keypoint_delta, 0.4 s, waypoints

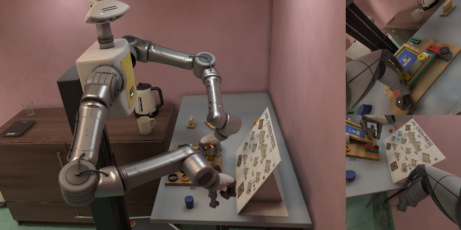R 89 771 815, 0 100 0, 76 0 65, 17, tips 16 27 122, 17 75 123, 7 47 80, -11 43 71. L 87 841 1189, 0 100 1, 90 0 -45, 14, tips 16 -30 122, 17 -73 123, 7 -48 69, -11 -46 61. Base. Camera 922, -5 45 89, 99 11 0

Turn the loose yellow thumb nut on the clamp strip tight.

R500500500t501501500i500500500m500500500r500500500 L501500503502500530494500466t500503500i500500500m500500509r500502509 B499500500
